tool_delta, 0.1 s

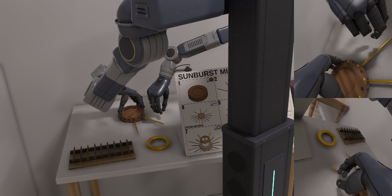R 6 619 1274, -1 100 0, -69 0 -72, 11, tips 15 34 125, 24 60 125, 7 60 126, -10 41 63, -22 40 58. L -129 647 1346, 1 100 0, -77 1 -64, 96, tips 15 17 120, 21 -112 122, 4 -110 124, -13 -105 122, -28 -101 104. Base. Camera 1479, -4 40 91, 100 9 0

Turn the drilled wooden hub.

R522453493499501514501t500500500m500500500r500500502l500500500 L500501502499500500500t500501500i500499500m500499500r500499500 B500500500
